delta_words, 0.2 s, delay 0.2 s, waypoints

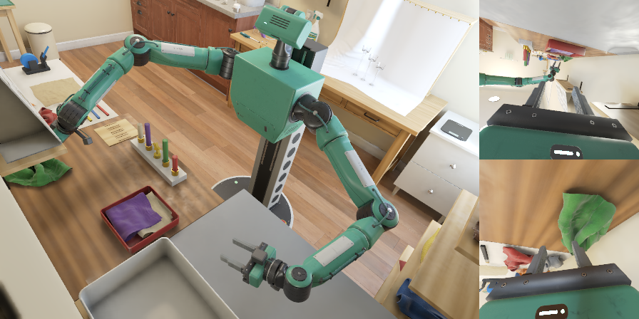R -607 836 885, -54 84 6, -13 -1 -99, 52. L 85 772 453, -83 21 52, -53 0 -85, 55. Base. Camera 1727, 10 67 74, 99 -14 0

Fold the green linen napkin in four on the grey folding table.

R left 17 down 19 near 7 tipaway 0 close 4 L down 1 near 1 B500500500
